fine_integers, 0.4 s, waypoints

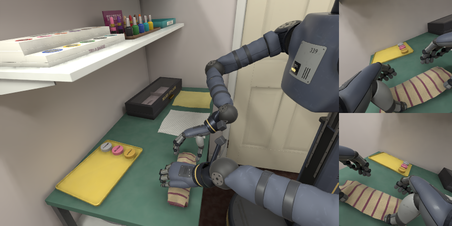R 514 87 519, 25 30 -92, 95 -23 19, 71, tips 15 4 124, 21 91 125, 4 88 125, -12 88 123, -28 90 109. L 543 202 519, 10 -38 -92, -95 23 -20, 73, tips 15 -3 124, 21 -91 125, 4 -90 125, -12 -90 122, -27 -92 108. Base. Camera 524 623 1021, 8 -86 -50, -100 -6 -6
51412,8692,51930,-23290,-19030,-6068,7079,1507,355,12448,2119,9064,12533,371,8805,12523,-1240,8752,12278,-2815,9032,10885,54264,20227,51934,17790,-23351,5580,7274,1483,-288,12443,2067,-9086,12518,392,-9039,12530,-1247,-9050,12198,-2717,-9233,10807,0,0,0

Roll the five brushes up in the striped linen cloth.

51980,8474,51969,-22846,-18051,-3845,7338,1514,237,12430,2115,9141,12521,374,9141,12519,-1239,9138,12203,-2831,9267,10784,54676,19989,51925,17753,-22546,3015,7386,1488,-208,12437,2063,-9143,12511,397,-9088,12503,-1243,-9172,12174,-2714,-9318,10774,-3,3,1
